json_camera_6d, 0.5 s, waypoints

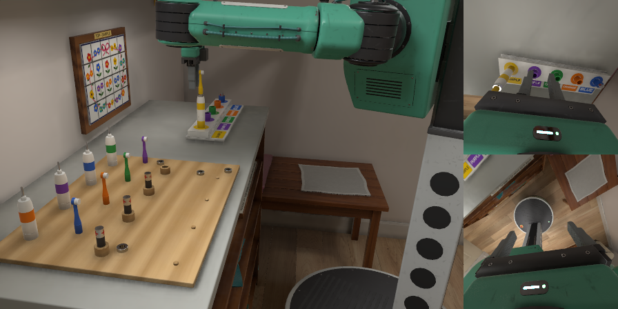R 310 -419 1288, -1 93 37, 53 -31 79, 110. L -121 -225 1305, -2 92 39, 18 -39 91, 31. Base. Camera 426, 2 -93 -38
{"right": {"position": [0.310, -0.419, 1.288], "rotation": [-0.846, -0.210, 0.490, 0.533, -0.310, 0.787], "gripper": 0.110}, "left": {"position": [-0.121, -0.225, 1.305], "rotation": [-0.984, -0.084, 0.156, 0.176, -0.385, 0.906], "gripper": 0.031}, "base": [0.000, 0.000, 0.000]}

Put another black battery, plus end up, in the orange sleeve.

{"right": {"position": [0.310, -0.420, 1.287], "rotation": [-0.846, -0.210, 0.490, 0.533, -0.310, 0.787], "gripper": 0.110}, "left": {"position": [-0.155, -0.152, 1.120], "rotation": [-0.984, -0.078, 0.158, 0.176, -0.370, 0.912], "gripper": 0.031}, "base": [0.000, 0.000, 0.000]}
